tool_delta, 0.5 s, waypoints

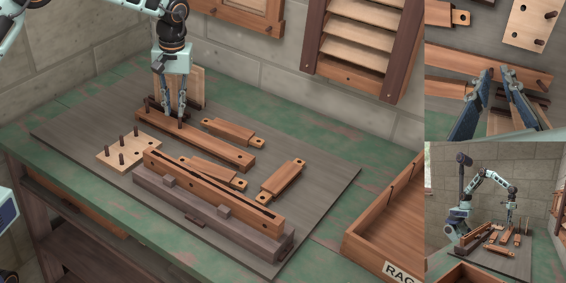R -90 761 1093, 0 100 0, -99 0 11, 23. Base. Camera 878, 1 62 78, 100 -2 0

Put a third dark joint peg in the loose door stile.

R591618501500501502503 B500500500
